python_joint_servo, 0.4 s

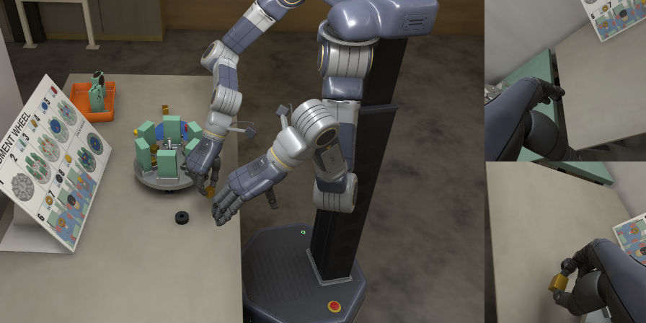R joints 2 40 -81 89 19 -68 46, 372 146 83, -9 3 -100, 78 62 -5, 8, tips 14 31 124, 16 65 125, 6 44 67, -10 40 59, -21 40 54. L joints 75 32 -21 120 46 -115 -22, 341 420 274, 0 0 -100, -100 0 0, 96, tips 15 12 123, 21 -106 124, 4 -106 125, -13 -107 122, -28 -104 102. Torso joints 661. Base. Camera 527 1099 987, -19 -74 -64, -98 22 4
right.servo_j([0.043, 0.699, -1.410, 1.562, 0.327, -1.184, 0.810])
right.gripper.move(0.008)
right.move_thumb(0.014, 0.031, 0.124)
right.move_index(0.016, 0.065, 0.125)
right.move_middle(0.006, 0.044, 0.067)
right.move_ring(-0.010, 0.040, 0.059)
right.move_little(-0.021, 0.040, 0.054)
left.servo_j([1.309, 0.555, -0.361, 2.089, 0.802, -2.016, -0.380])
left.gripper.move(0.096)
left.move_thumb(0.015, 0.012, 0.123)
left.move_index(0.021, -0.106, 0.124)
left.move_middle(0.004, -0.106, 0.125)
left.move_ring(-0.013, -0.107, 0.122)
left.move_little(-0.028, -0.104, 0.102)
torso.move(0.661)
base.move(0.000, 0.000, 0.000)

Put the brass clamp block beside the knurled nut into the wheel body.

right.servo_j([0.141, 0.842, -1.316, 1.751, 0.564, -1.369, 0.655])
right.gripper.move(0.000)
right.move_thumb(0.017, 0.048, 0.119)
right.move_index(0.018, 0.047, 0.119)
right.move_middle(0.006, 0.044, 0.064)
right.move_ring(-0.010, 0.041, 0.057)
right.move_little(-0.021, 0.041, 0.051)
